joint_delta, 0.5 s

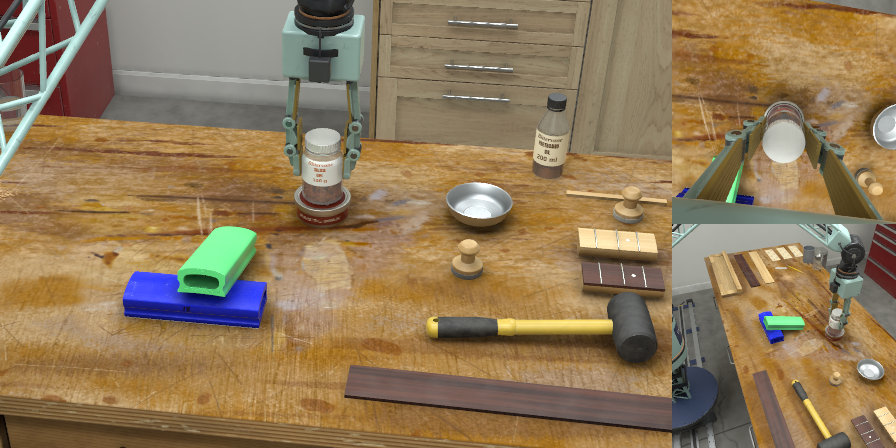R joints 25 49 74 0 56 -26, 877 -403 104, 0 0 -100, 0 -100 0, 67. Torso joints 151. Camera -666 -592 1019, 83 9 -56, 12 -99 1

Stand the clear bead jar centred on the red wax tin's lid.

R500500500500500500525
